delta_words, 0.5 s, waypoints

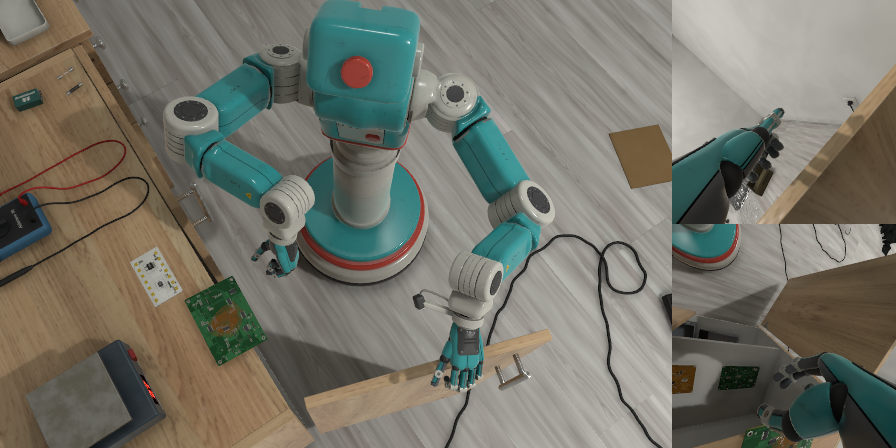R -121 955 307, -73 67 -16, 67 64 -37, 22, tips 10 15 82, 15 46 83, 4 47 82, -7 26 43, -14 26 40. L 159 954 143, -23 95 -20, -13 17 98, 0, tips 43 -63 53, 15 -53 69, 3 -56 73, -9 -51 69, -21 -45 60. Camera 1768, 0 93 37, 100 0 0

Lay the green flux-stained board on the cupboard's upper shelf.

R down 9 near 25 tipaway 7 ccw 18 tipleft 31 open 1t500500500i500500500m500500500r501500500l500500499 L right 0 tipaway 0t500500499i500499501m500500500r500500501l500500501
